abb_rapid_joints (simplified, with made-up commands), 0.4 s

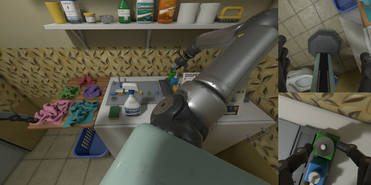R joints 39 132 -80 84 -25 29 -162, 187 -872 1010, 40 -30 -86, -58 -81 1, 41, tips 0 -30 145, 23 98 133, 0 29 147, -23 102 130. L joints 142 10 -117 96 -69 49 -98, 485 29 1132, 0 0 -100, 0 -100 0, 126, tips 0 76 145, 23 -74 147, 0 -74 147, -23 -74 147. Torso joints 676. Base. Head -61 42. Camera 93 -76 1409, 36 -64 -68, -87 -49 0
T_ROB_R: MoveAbsJ [38.7,132.4,-80.4,83.5,-25.2,29.5,-161.5], v10, fine, tool0;
T_ROB_R: g_MoveTo 41.0;
T_ROB_R: Set_thumb [0.0,-30.2,144.9];
T_ROB_R: Set_index [23.0,97.8,133.4];
T_ROB_R: Set_middle [0.0,28.5,146.8];
T_ROB_R: Set_ring [-23.0,102.1,129.6];
T_ROB_L: MoveAbsJ [142.4,10.3,-117.2,95.9,-68.9,49.5,-97.7], v10, fine, tool0;
T_ROB_L: g_MoveTo 126.1;
T_ROB_L: Set_thumb [0.0,75.7,144.9];
T_ROB_L: Set_index [23.0,-74.0,146.6];
T_ROB_L: Set_middle [0.0,-74.0,146.6];
T_ROB_L: Set_ring [-23.0,-74.0,146.6];
Set_torso [676.2];
Set_base [0.0,0.0,0.0];
Set_head [-60.5,42.4];

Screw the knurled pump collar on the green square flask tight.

T_ROB_R: MoveAbsJ [38.8,132.3,-80.3,83.5,-25.2,29.4,-161.4], v10, fine, tool0;
T_ROB_R: g_MoveTo 31.2;
T_ROB_R: Set_thumb [0.0,-25.2,144.9];
T_ROB_R: Set_index [23.0,102.8,129.4];
T_ROB_R: Set_middle [0.0,23.5,146.8];
T_ROB_R: Set_ring [-23.0,103.0,129.3];
Set_base [-0.1,0.1,0.0];
